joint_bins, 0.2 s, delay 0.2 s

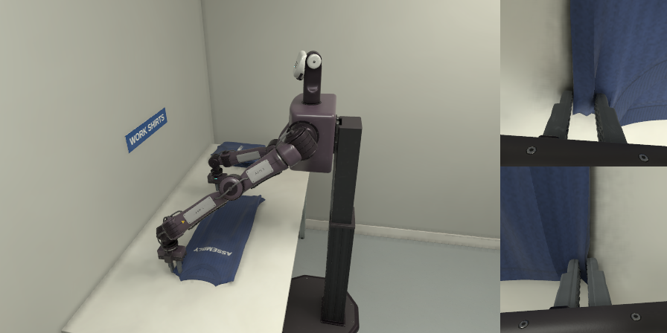R joints 31 2 2 46 -5 -80 -88, 582 -246 821, -5 0 -100, 100 0 -5, 8. L joints 55 20 -15 5 -42 -54 -62, 582 387 819, -5 0 -100, -100 0 5, 24. Torso joints 876. Base. Camera -30 1402 1909, 22 -86 -47, -97 -23 -4

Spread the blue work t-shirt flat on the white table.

128 128 127 128 128 128 128 56 128 128 127 128 128 129 130 56 128 128 128 128
